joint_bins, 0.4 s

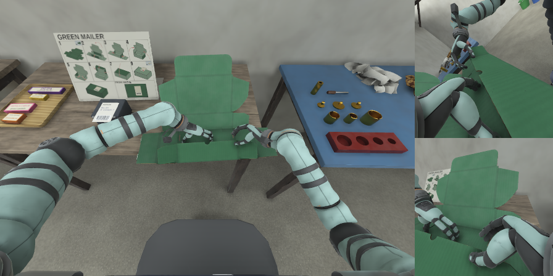R joints 17 27 -13 107 72 -62 50, 484 -115 828, -4 75 -66, 100 6 1, 35, tips 14 15 104, 18 63 106, 3 63 105. L joints 59 38 -61 83 104 -60 -26, 495 44 786, 1 -3 -100, -9 100 -3, 81, tips 13 22 97, 17 -100 98, 3 -101 99. Torso joints 228. Base. Head 0 48. Camera 138 0 1341, 56 0 -83, 0 -100 0

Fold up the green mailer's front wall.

100 130 135 164 123 147 112 61 127 129 128 128 128 128 128 128 128 128 129 128 130 127 128 129 255 128 128 128 128 128 128 128 128 128 128 128 128 128 128 128
